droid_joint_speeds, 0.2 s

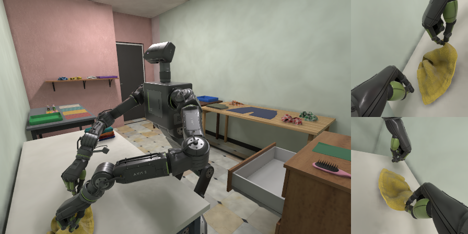R joints 61 8 -79 76 37 -54 37, 548 100 871, 7 4 -100, 80 60 8, 0, tips 14 43 124, 16 57 126, 7 45 63, -10 43 56, -22 42 51. L joints 52 53 -62 84 68 -42 -7, 581 288 874, 11 3 -99, -85 53 -8, 0, tips 8 -54 120, 19 -43 119, 6 -49 66, -10 -43 54, -22 -43 49. Torso joints 462. Base. Camera 566 848 1370, -56 -78 -27, -81 59 -2

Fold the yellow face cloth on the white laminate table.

[0.00, 0.00, 0.00, 0.00, 0.00, 0.00, 0.00, 1.00, 0.000, 0.000, 0.000, 0.000, 0.000, 0.000, 0.000, 0.000, 0.000, 0.000, 0.000, 0.000, 0.000, 0.000, 0.000, 0.00, 0.00, 0.00, -0.01, 0.00, 0.01, 0.00, 1.00, -0.009, 0.052, 0.023, -0.002, -0.049, 0.024, 0.000, -0.002, -0.001, 0.001, -0.004, 0.001, -0.002, -0.005, 0.001, 0.000, 0.000, 0.000, 0.00]
